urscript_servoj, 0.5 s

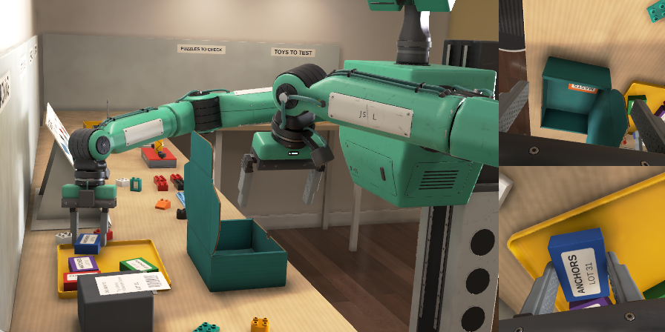R joints 82 16 -90 57 91 -76 -39, 757 -79 38, 3 17 -99, -98 19 1, 49. L joints 103 73 -92 125 111 -78 -35, 456 272 218, 3 -36 -93, 100 5 1, 110. Torso joints 582. Base. Camera 803 1258 495, -28 -94 -21, -96 28 4
servoj([1.4280, 0.2788, -1.5641, 0.9877, 1.5857, -1.3335, -0.6824]) # right
rq_move(142) # right
servoj([1.7903, 1.2663, -1.6020, 2.1758, 1.9291, -1.3667, -0.6150]) # left
rq_move(0) # left
set_torso([0.582])
set_base([0.000, 0.000, 0.0000])

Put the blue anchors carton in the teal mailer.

servoj([1.4907, 0.5800, -1.5565, 1.4972, 1.5329, -1.3668, -0.1778]) # right
rq_move(153) # right
set_base([0.000, 0.000, -0.0003])
